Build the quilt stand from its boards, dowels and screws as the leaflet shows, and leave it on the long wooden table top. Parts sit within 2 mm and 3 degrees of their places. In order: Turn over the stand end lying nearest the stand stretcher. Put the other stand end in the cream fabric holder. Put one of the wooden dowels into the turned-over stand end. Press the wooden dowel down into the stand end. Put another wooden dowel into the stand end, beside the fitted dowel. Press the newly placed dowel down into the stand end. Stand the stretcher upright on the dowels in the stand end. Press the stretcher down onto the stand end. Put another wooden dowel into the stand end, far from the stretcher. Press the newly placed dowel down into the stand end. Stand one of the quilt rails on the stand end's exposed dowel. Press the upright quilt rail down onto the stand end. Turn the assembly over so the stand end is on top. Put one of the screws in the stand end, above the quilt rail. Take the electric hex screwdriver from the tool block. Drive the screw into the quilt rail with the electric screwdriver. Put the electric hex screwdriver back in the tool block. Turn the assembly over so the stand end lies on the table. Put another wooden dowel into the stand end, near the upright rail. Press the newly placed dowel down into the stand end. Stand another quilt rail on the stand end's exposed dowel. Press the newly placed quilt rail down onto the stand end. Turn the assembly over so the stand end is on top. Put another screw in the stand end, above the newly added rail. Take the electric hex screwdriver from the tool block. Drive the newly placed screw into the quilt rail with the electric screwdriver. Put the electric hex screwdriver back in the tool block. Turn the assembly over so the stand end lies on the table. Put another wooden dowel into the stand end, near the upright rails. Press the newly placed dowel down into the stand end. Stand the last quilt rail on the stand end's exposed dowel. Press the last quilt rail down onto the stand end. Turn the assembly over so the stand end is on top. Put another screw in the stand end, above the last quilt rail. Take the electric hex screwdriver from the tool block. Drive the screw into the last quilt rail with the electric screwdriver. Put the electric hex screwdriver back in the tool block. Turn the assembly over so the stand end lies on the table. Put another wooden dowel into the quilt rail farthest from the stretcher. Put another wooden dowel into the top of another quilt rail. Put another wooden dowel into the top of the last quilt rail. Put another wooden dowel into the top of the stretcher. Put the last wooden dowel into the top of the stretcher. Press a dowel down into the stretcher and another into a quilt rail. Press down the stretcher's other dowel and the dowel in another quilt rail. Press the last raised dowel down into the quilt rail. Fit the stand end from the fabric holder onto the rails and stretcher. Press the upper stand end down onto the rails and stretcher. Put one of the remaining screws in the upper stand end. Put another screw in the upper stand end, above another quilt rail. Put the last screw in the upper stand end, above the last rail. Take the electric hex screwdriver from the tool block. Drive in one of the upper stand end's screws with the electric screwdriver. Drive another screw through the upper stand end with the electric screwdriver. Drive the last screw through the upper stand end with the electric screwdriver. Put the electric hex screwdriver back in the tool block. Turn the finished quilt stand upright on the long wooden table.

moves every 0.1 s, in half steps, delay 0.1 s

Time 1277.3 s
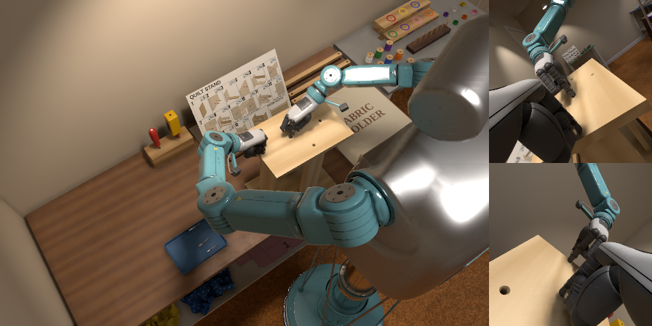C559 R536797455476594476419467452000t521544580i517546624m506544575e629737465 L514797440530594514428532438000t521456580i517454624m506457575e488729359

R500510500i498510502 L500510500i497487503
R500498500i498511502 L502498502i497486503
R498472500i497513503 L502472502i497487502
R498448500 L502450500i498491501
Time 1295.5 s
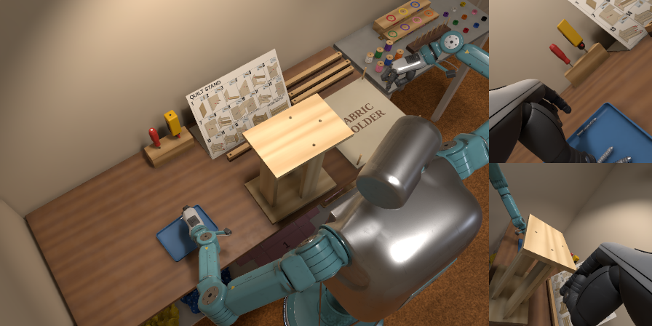C559 R617783492469594487406467491000t521544580i517548625m506544575e705758456 L449877416478593530553537424049t515497624i515410625m506457574e483804322

hold
L500496500
hold
hold
L498508498500496500500
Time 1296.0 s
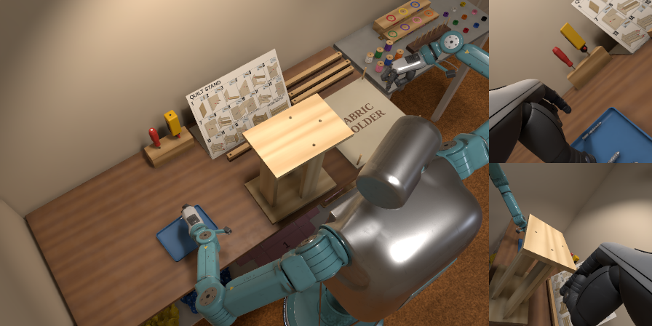C559 R616783492469594487406467491000t521544580i517548625m506544575e705758456 L449875416478593530553537424049t515497624i515410625m506457574e483802321

L497516494500492500500
L497526492500490500500
L497530492500490500500
L499530494500492500500
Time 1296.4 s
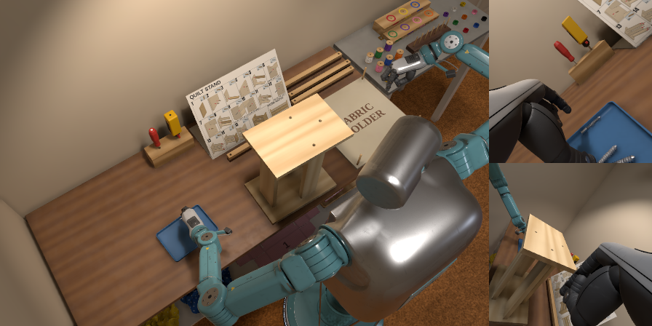C559 R616783492469594487406467491000t521544580i517548625m506544575e705758456 L448880414477593529558537428049t515497624i515410625m506457574e485806322

L498520498e505512506
L500518498500498500500e503510508
L500516500e503510506
L500512500
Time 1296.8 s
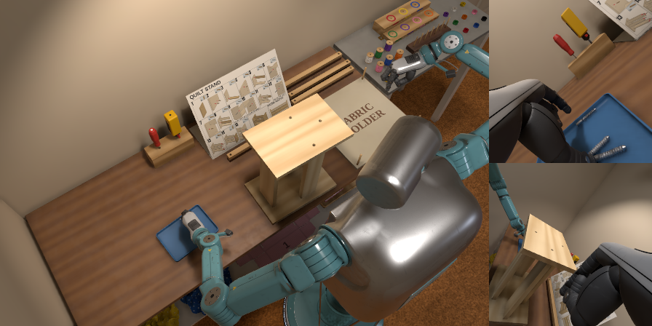C559 R616783492469594487406467491000t521544580i517548625m506544575e705758456 L448884414476593528560537429049t515497624i515410625m506457574e486808323

hold
L500500500
hold
hold
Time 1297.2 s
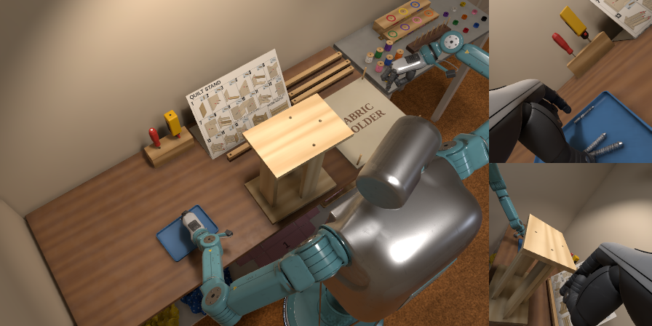C559 R617783492469594487406467491000t521544580i517548625m506544575e705758456 L448885414476593528560537429049t515497624i515410625m506457574e486809323

L498500502
L496500506
L491500511
L487500515
L484500519
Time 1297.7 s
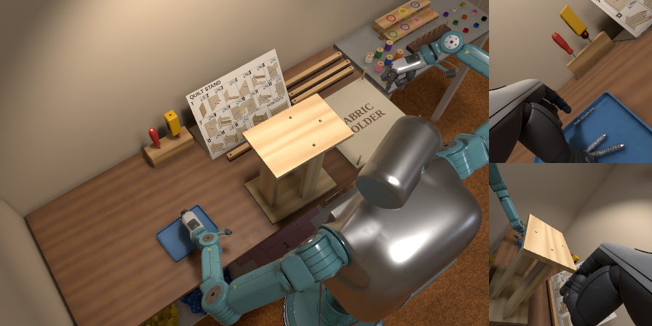C559 R617783492469594487406467491000t521544580i517548625m506544575e705758456 L446885416476593529560537429049t515497624i515410625m506457574e486809325

L484500521
L484500521
L484498519
L491496511
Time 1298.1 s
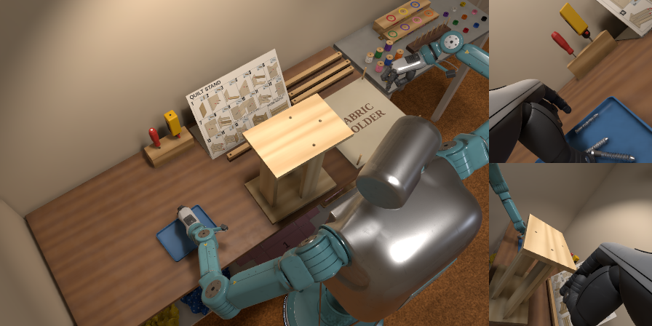C559 R616783492469594487406467491000t521544580i517548625m506544575e705758456 L443885420476593528560537429049t515497624i515410625m506457574e485810330

L496492502
L500484496
L502474496
L502466498
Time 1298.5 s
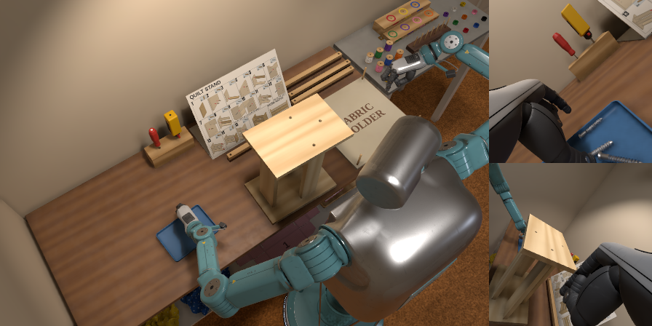C559 R616783491469594487406467491000t521544580i517548625m506544575e705758456 L442881420476593529560537429049t515497624i515410625m506457574e484808329

L502464496
L502478498
L500492498
hold
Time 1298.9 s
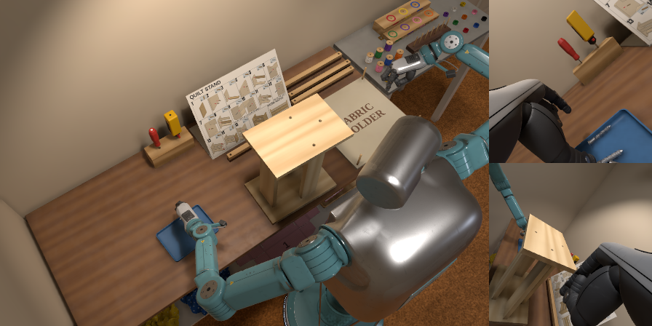C559 R617783491469594487406467491000t521544580i517548625m506544575e705758456 L443877419476593529560537429049t515497624i515410625m506457574e483805327

hold
hold
L498500502496500498500
L496502502489500493500
L492502501483502487500
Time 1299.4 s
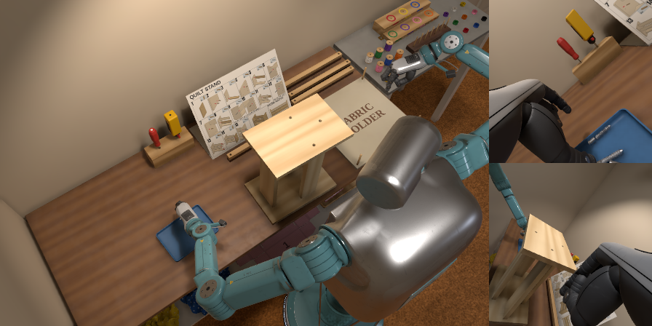C559 R617783491469594487406467491000t521544580i517548625m506544575e705758456 L442877419478594525561533428049t515497624i515410625m506457574e481803328

L490502499479504482500
L488502499476504480500
L488504501472504480500
L490504501472504478500e477450558
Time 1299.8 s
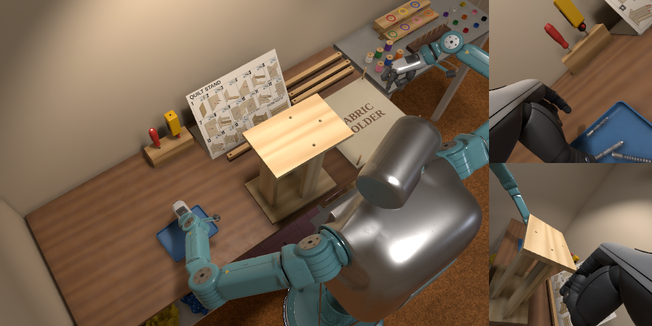C559 R616783491469594487406467491000t521544580i517548625m506544575e705758456 L441878419492599509561512422049t515497624i515410625m506457574e476795336

L490504501472504478500e483456561
L486504501472504480500
L490508501474504480500
L494516503479502484500
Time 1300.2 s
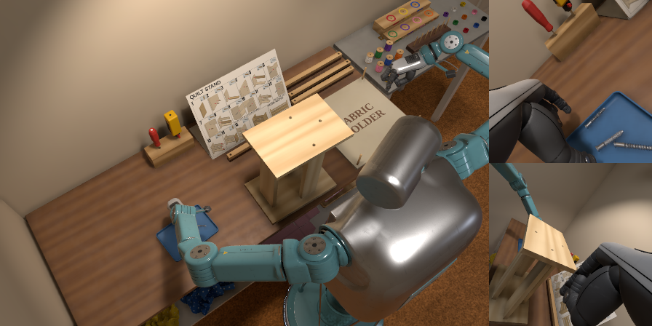C559 R616783492469594487406467491000t521544580i517548625m506544575e705758456 L438879419508599488559486420049t515497624i515410625m506457574e474788348

L498526502487502489500
L500528500
L500522498498500498500
L500522498
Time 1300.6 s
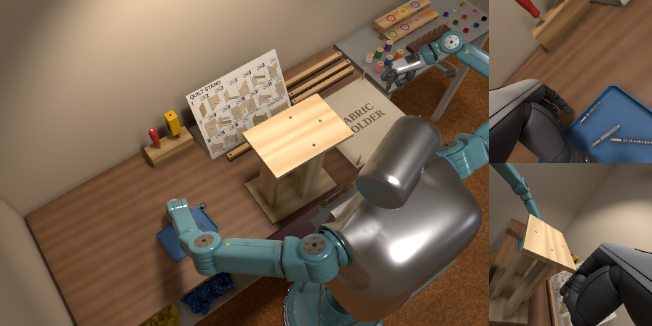C559 R616783492469594487406467491000t521544580i517548625m506544575e705758456 L439884418512598484557480420049t515497624i515410625m506457574e476792354

L502520498
L504514494
L507506491
L507500487
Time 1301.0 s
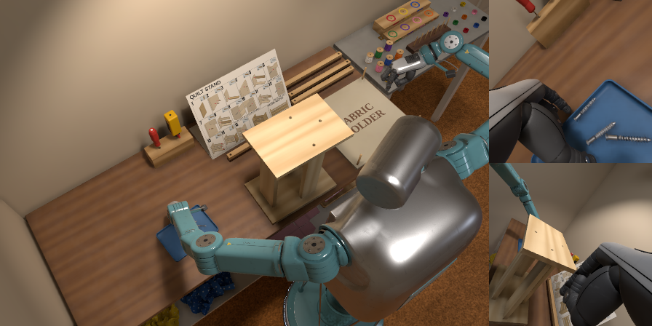C559 R616783492469594487406467491000t521544580i517548625m506544575e705758456 L440887417512598484557480421049t515497624i515410625m506457574e476794354

L509500487
L511500487
L511500485
L511500483
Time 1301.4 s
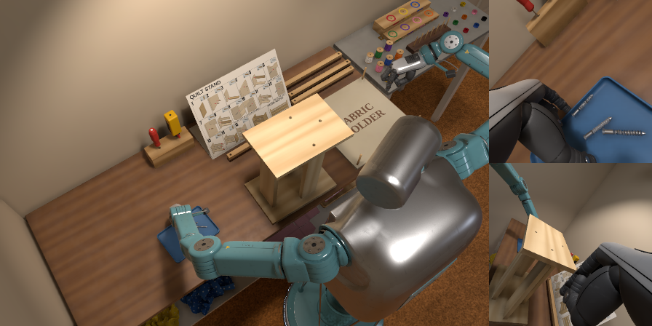C559 R616783492469594487406467491000t521544580i517548625m506544575e705758456 L442887415511598484557480421049t515497624i515409625m506457574e475792350

L511500483e493488485
L513500483
L511500483
L511500483i501501500
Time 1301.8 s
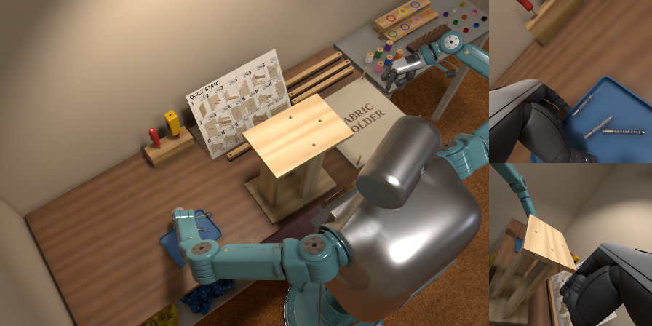C559 R616783492469594487406467491000t521544580i517548625m506544575e705758456 L444887411511598484557480421049t515497624i515409625m506457574e474790346

L513500483
L513500483i500501500
L511500483
L511500483
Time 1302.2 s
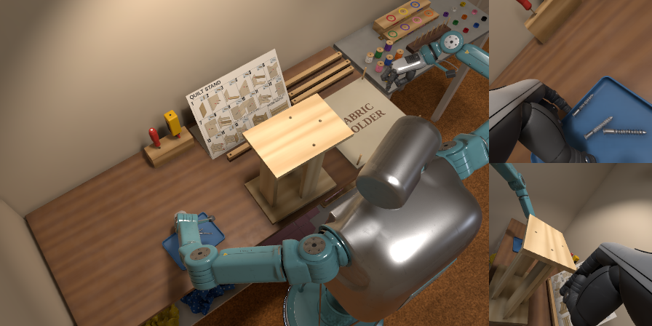C559 R616783492469594487406467491000t521544580i517548625m506544575e705758456 L446887407511598484557480421049t515497624i515410625m506457574e474789342

L511500485
L509500487
L507500491
L502496500
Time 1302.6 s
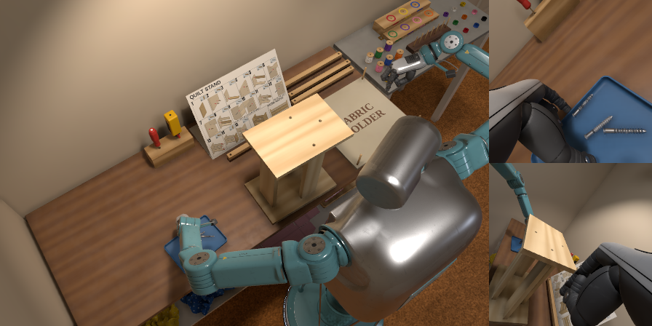C559 R616783492469594487406467491000t521544580i517548625m506544575e705758456 L448887405511598484557480421049t515497624i515410625m506457574e474789339

L496486506
L495460508
L498442502
L500456500
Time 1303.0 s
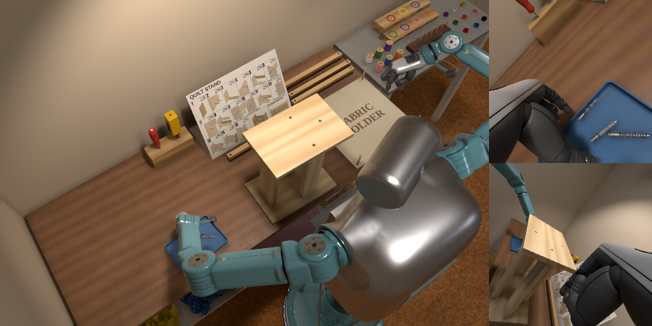C559 R616783492469594487406467491000t521544580i517548625m506544575e705758456 L448879406511598484557480421049t515497624i515410625m506457574e473785337

L500484500
hold
hold
hold
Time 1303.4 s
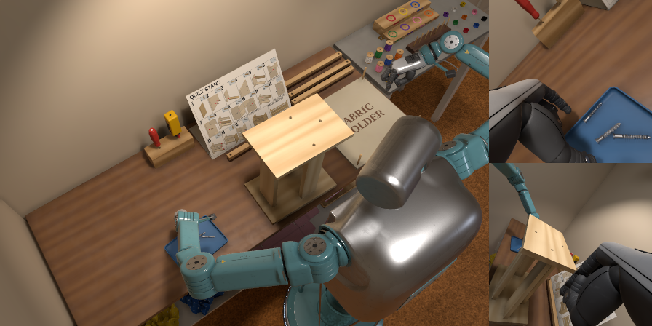C559 R616783492469594487406467491000t521544580i517548625m506544575e705758456 L448877406512598484557480421049t515497624i515410625m506457574e473784336

L506510495506502504500t501497497i500505492
L511522491511502509500t501492490i501511483
L517530487517504511500t501488483i501510483
L521532488521504512500t500491486i501509490
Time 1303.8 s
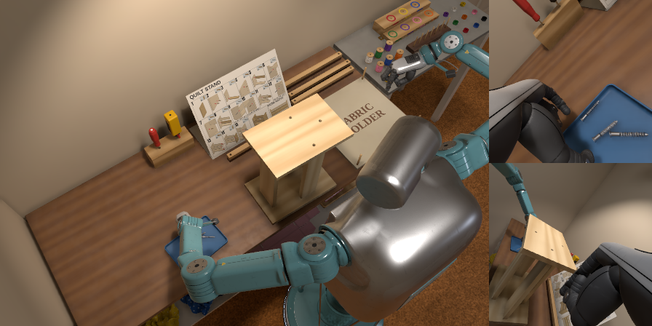C559 R616783492469594487406467491000t521544580i517548625m506544575e705758456 L449881404506599490557489419034t516488615i516422610m506457574e474786333

L519528488517504510500t501490491i501510497
L513520493511502507500t501490497i501511500
Lt501490499i501511500
L500502498502500502500t501491500i501505500
